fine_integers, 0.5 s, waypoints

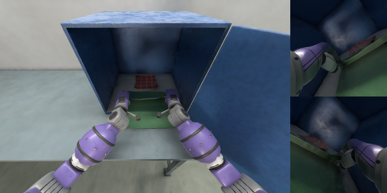R 608 -138 865, 64 -3 -77, 77 -4 64, 0, tips 15 41 123, 22 56 126, 4 56 125, -13 57 122. L 594 110 864, 64 4 -77, -76 -5 -64, 1, tips 17 -40 123, 21 -57 126, 4 -54 124, -13 -59 122. Base. Head 0 45. Camera 171 0 1306, 71 0 -71, 0 -100 0
60818,-13815,86497,18550,17720,6428,0,1463,4121,12283,2201,5626,12598,372,5598,12469,-1286,5682,12230,59381,10987,86443,-18694,17479,-6403,50,1710,-3993,12304,2106,-5732,12603,445,-5355,12391,-1333,-5932,12242,0,0,0,-5,7841

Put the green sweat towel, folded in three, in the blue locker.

60834,-13770,86545,18544,17718,6433,2517,1492,2676,12386,2127,6696,12483,383,6673,12491,-1286,6782,12130,59378,11009,86438,-18693,17476,-6398,2550,1486,-2679,12416,2089,-6662,12541,379,-6742,12539,-1233,-6732,12142,-64,0,0,-5,7846
